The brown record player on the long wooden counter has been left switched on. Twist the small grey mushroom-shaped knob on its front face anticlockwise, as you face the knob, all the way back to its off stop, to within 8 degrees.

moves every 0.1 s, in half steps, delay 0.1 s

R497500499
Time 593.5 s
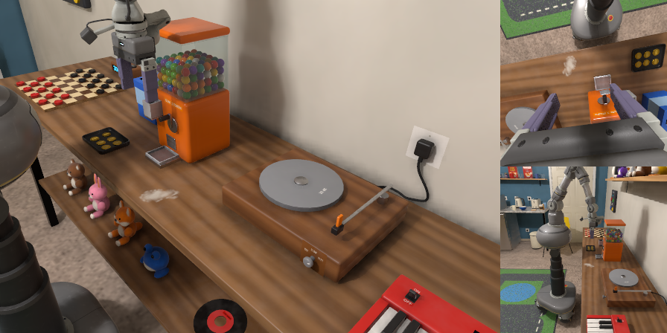C532 R439585458500600500430500572094e397452446

hold
hold
hold
hold
hold
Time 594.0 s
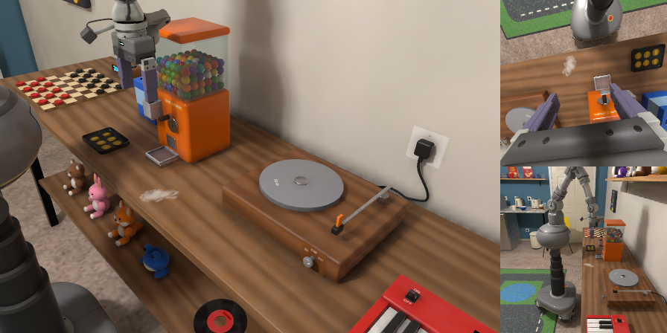C532 R439585458500600500430500572094e397452446

hold
hold
hold
hold
hold
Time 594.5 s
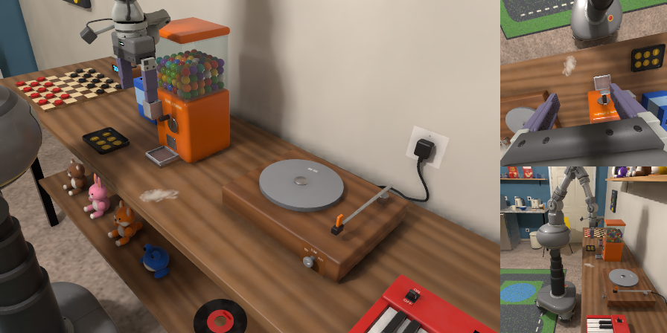C532 R439585458500600500430500572094e397452446

hold
hold
hold
hold
hold
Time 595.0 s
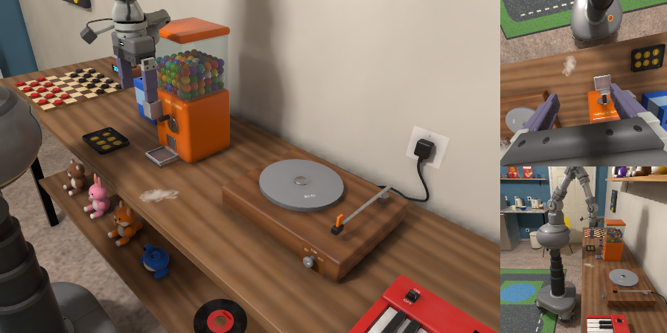C532 R439585458500600500430500572094e397452446

hold
hold
hold
hold
hold
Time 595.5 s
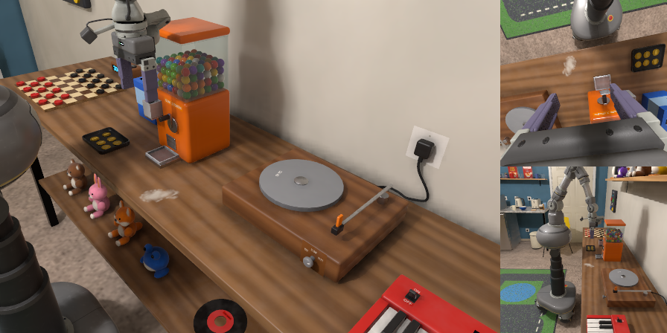C532 R439585458500600500430500572094e397452446

hold
hold
hold
hold
hold
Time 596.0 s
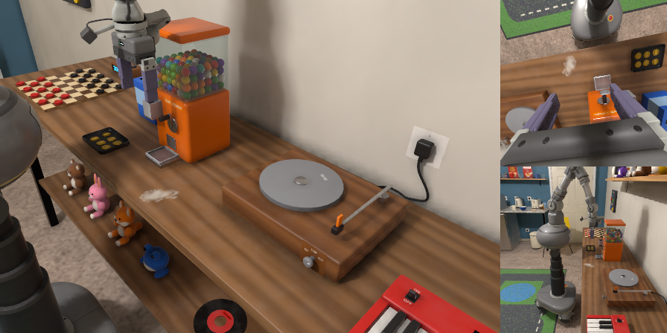C532 R439585458500600500430500572094e397452446

hold
hold
hold
hold
hold
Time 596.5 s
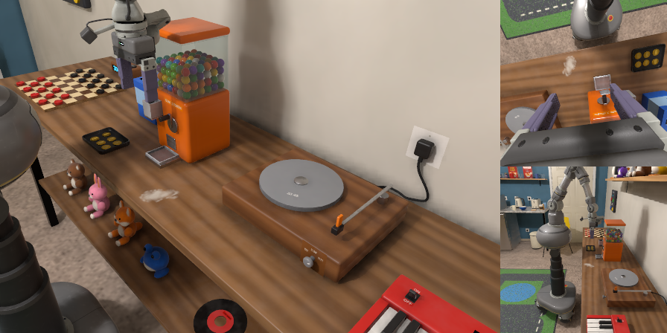C532 R439585458500600500430500572094e397452446

hold
hold
hold
hold
hold
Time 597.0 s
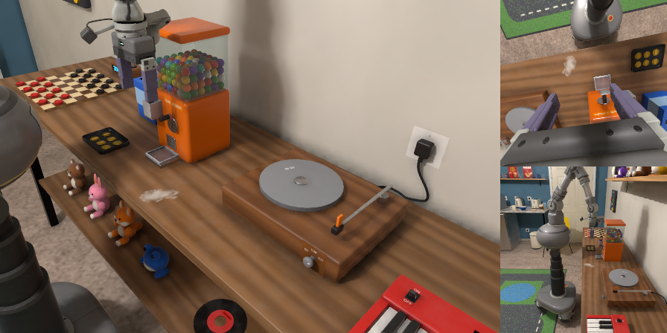C532 R439585458500600500430500572094e397452446

hold
hold
hold
hold
hold
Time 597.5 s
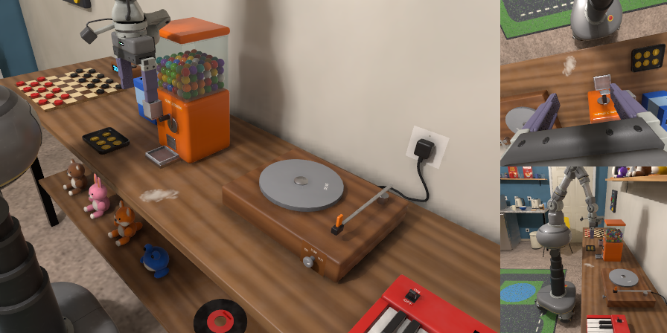C532 R439585458500600500430500572094e397452446

hold
hold
R516498483502498492492
R537496462505496484485
R562492438509496479500
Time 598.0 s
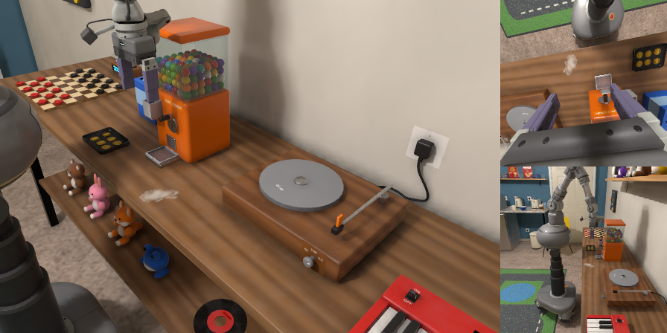C532 R441585457503600500430501571094e397452446

R578488420508496477477
R589486412508496477500
R593486410508496477493
R592490408508496477500
R591490406508496477492
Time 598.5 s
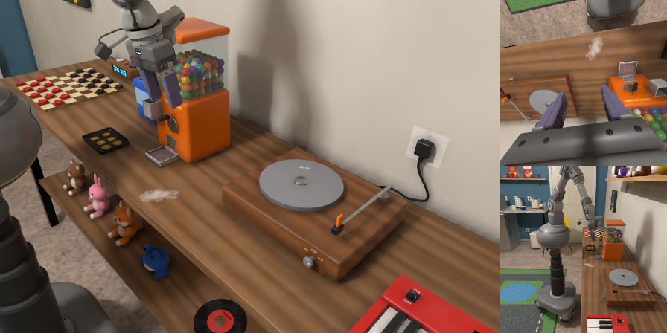C532 R460582439519598508428509569064e400452430

R590492409508496477500
R590492409510496476493
R592494408510496476500
R592494408509496475495
R590496409507496476500
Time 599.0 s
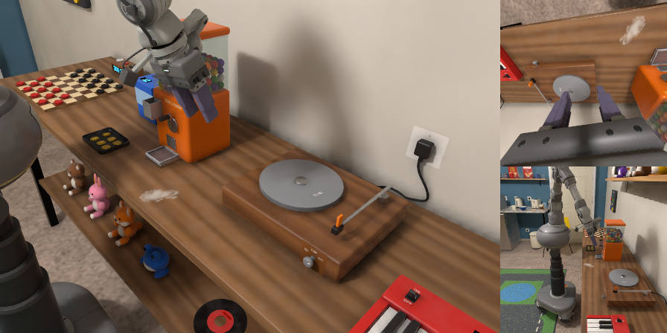C532 R482580418535592515428516567044e404459406

R591498411507496476500
R591498411508496477500
R591500411510496476500
R591500411510496476500
R591504411509496475500
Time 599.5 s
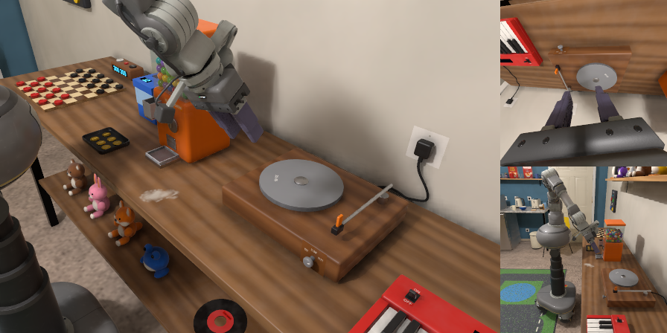C532 R504579398550584522429525566044e406474384

R591504411507496476500
R588506415507496476500
R573506429508496480500
R555506446507498483500
R530504471
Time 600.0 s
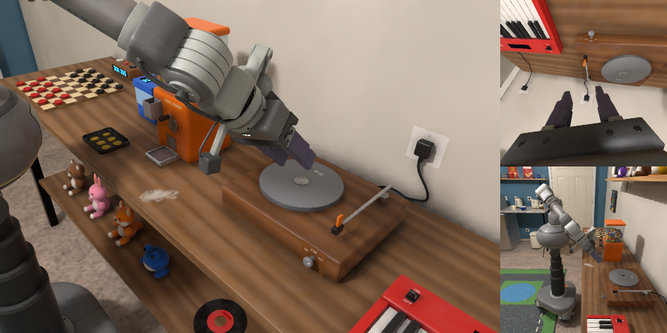C532 R524580379562573529432532566044e409497369

hold
R501502502
hold
hold
hold
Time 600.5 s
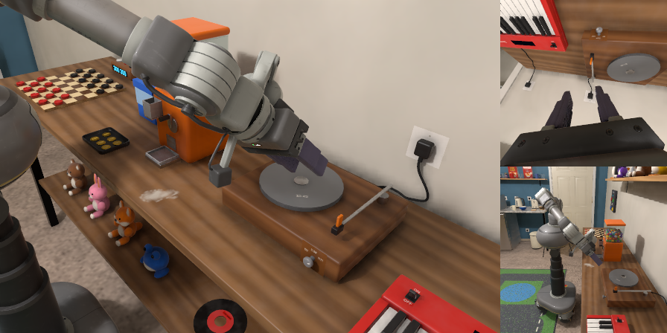C532 R527580377565570530433533566044e410503368

hold
hold
R496502500
hold
hold
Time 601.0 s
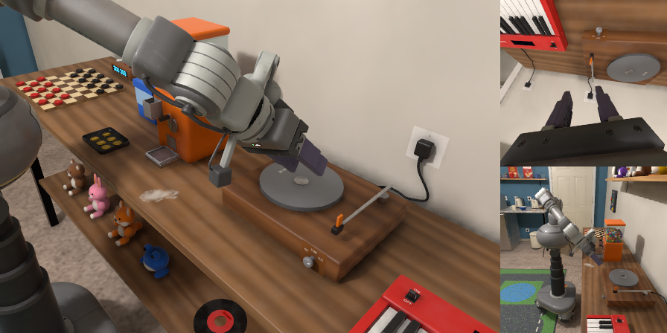C532 R526580377565570530433533566044e410503368

hold
hold
hold
R497506499
R497516499e516518514
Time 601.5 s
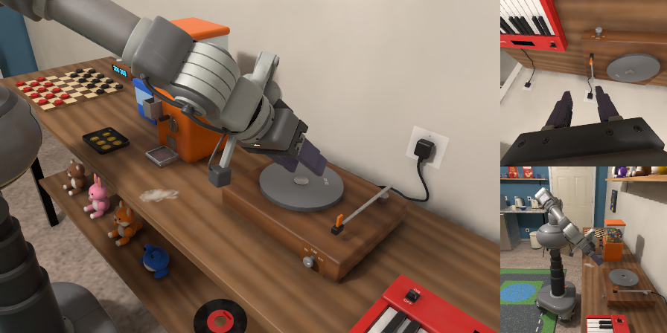C532 R526580377565570530433533566044e410503368

R497530499e516532514
R497544499e516546514
R497556499e516554514
R497554499e516554512
R497546499e516550512
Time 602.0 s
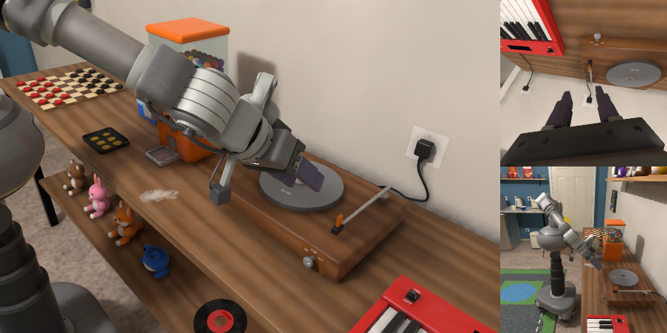C532 R526589377564570530433533566044e410510368

R497542499e514548513
R497546499e514550513
R497546499e514550513
R497546499e514550513
R497548499e514552513
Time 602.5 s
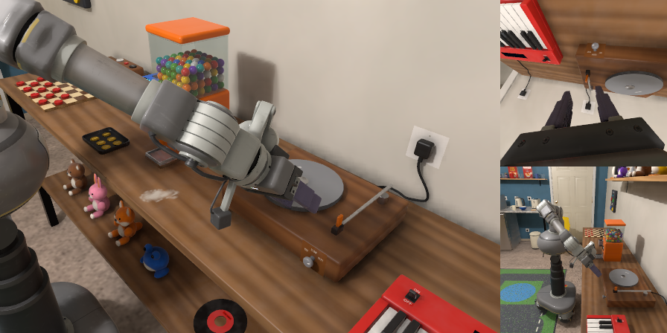C532 R526600377565570530433533566044e411521368

R497550499e516554512
R497550499e516552512
R497546499e514548513
R497544499e514548513
R497546499e514550513
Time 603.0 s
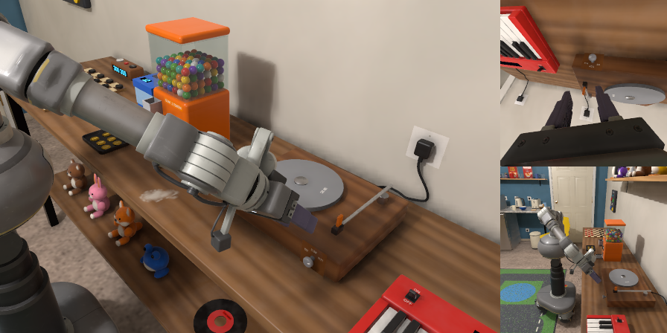C532 R526611377565570530433533566044e411532368

R497548499e514552513
R497550499e513554511
R497546499e513550511
R497536499e511542512
R497522499e512530514
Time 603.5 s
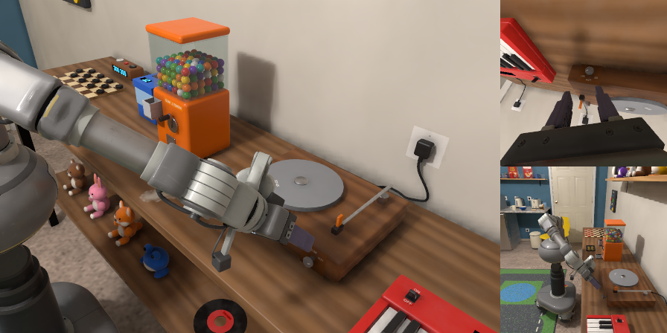C532 R526621377564570530433533566044e411543368

Re511516512
hold
hold
hold
hold
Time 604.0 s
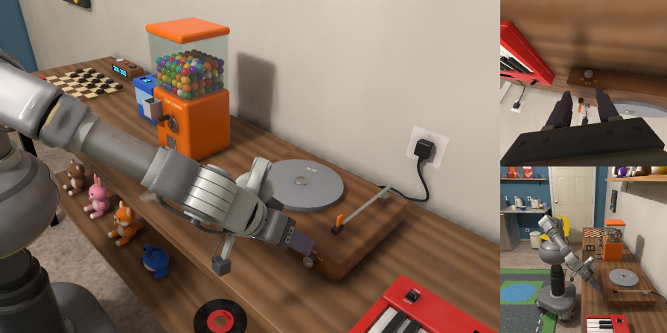C532 R526623377565570530433533566044e410546368

hold
hold
hold
hold
hold
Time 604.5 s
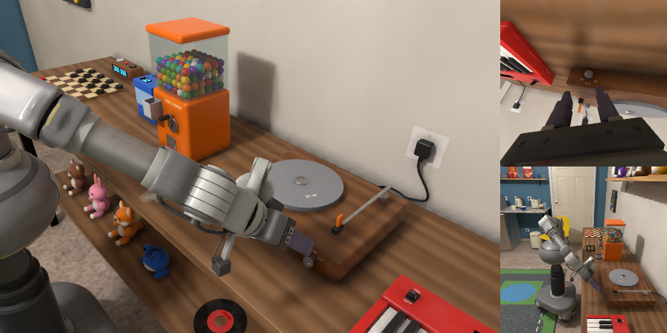C532 R526623377565570530433533566044e410546368

hold
hold
hold
hold
hold
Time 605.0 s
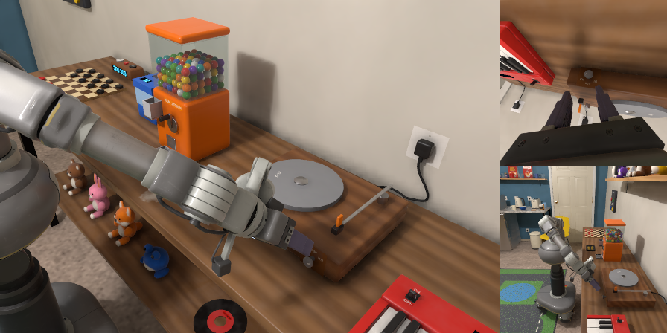C532 R526623377565570530433533566044e410546368

hold
hold
hold
hold
hold
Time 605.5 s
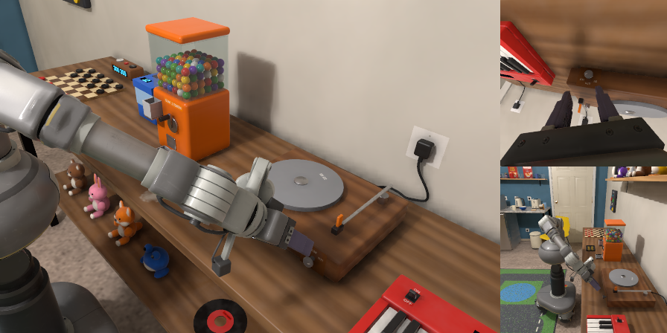C532 R526623377565570530433533566044e410546368

hold
hold
hold
hold
hold
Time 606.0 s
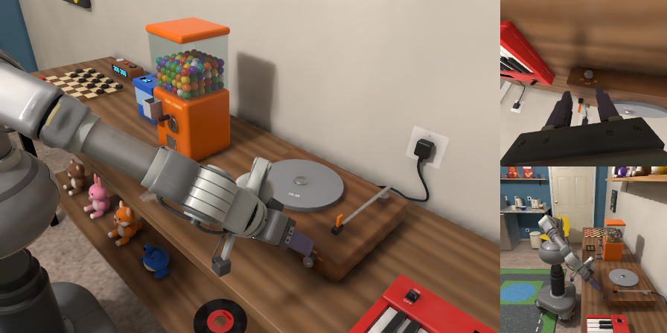C532 R526623377565570530433533566044e410546368

hold
hold
hold
hold
hold
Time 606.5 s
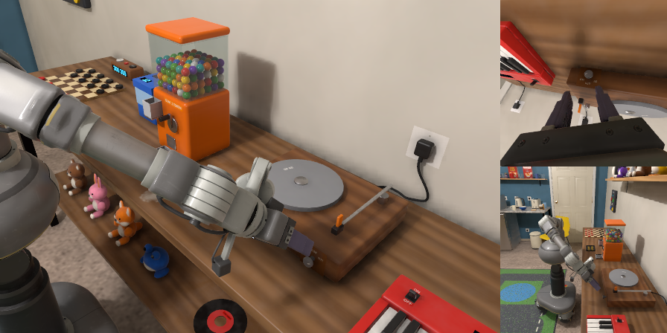C532 R526623377565570530433533566044e410546368

hold
hold
hold
hold
hold
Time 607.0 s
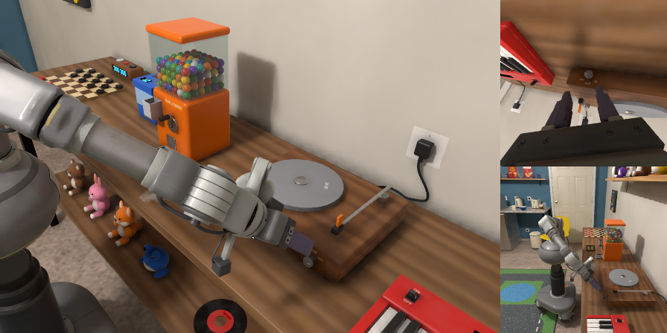C532 R526623377565570530433533566044e410546368

hold
hold
hold
R502524504504500500500
R508546507507500501500
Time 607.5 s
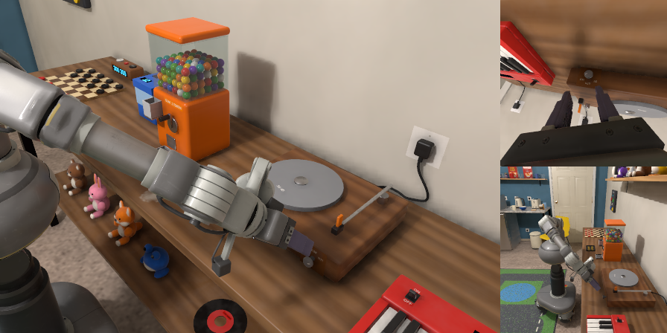C532 R526623377565570530433533566044e410546368

R513564511510500502500
R514562513509500500500
R516554514
R523542513
R523530513500500500500
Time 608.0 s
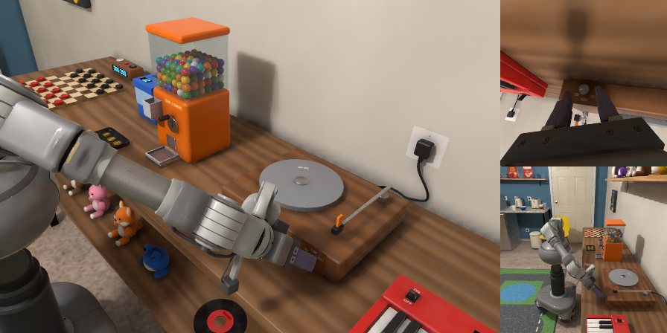C532 R530636380564569535432529568044e414558368

R519522510
R512516505
R506512503
hold
hold
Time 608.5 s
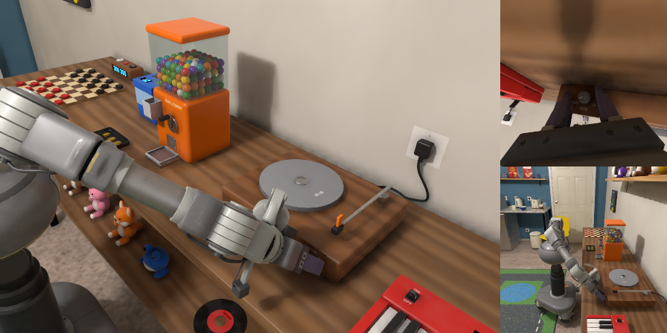C532 R534640382564569535432529568044e419564372

R498500501
R498500501500500500469
hold
hold
hold
